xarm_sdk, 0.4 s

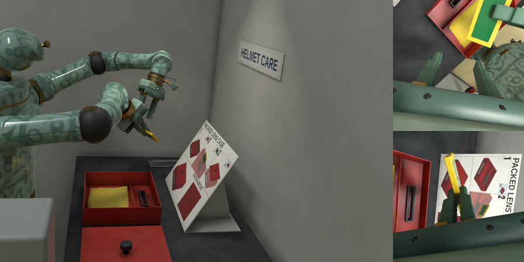R 505 143 259, 50 53 -68, 57 39 72, 7. L 497 254 293, -26 -29 -92, -64 -67 39, 54. Base. Camera 531 -1320 704, 10 95 -28, 99 -8 9
right.set_servo_cartesian([505.2, 143.3, 259.5, 133.2, -6.1, 130.9])
right.set_gripper_position(53)
left.set_servo_cartesian([497.4, 253.5, 293.2, 157.1, -0.8, -43.3])
left.set_gripper_position(415)
base.move(0.0, 0.0, 0.0)

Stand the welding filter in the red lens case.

right.set_servo_cartesian([512.6, 120.3, 192.9, 160.3, -8.6, 113.6])
right.set_gripper_position(2)
left.set_servo_cartesian([507.8, 308.9, 211.3, 170.1, -0.4, -43.4])
left.set_gripper_position(288)
base.move(0.1, 0.0, 0.0)
